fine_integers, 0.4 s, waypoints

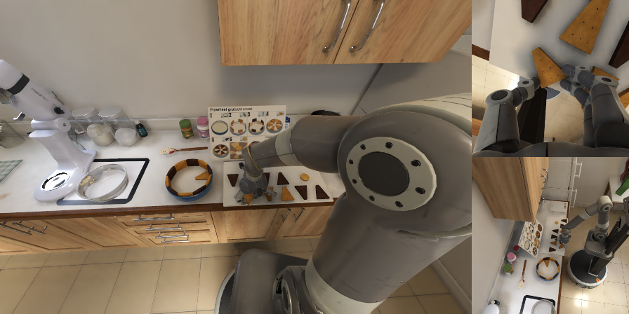R 379 172 37, 0 0 -100, 58 -81 0, 37, tips 0 -31 176, 30 29 178, 0 29 178, -30 113 167. Base. Head 11 47. Camera 18 171 695, 67 13 -73, 18 -98 0
37869,17179,3658,-29891,-9613,21,3731,0,-3125,17562,3034,2930,17783,0,2936,17793,-3034,11266,16695,0,0,0,1860,8221

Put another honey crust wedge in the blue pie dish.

39045,18657,3541,-25384,-18496,26,2240,0,-2954,17574,3034,2669,17719,0,2781,17780,-3034,11766,16262,-1,-1,5,1845,8215
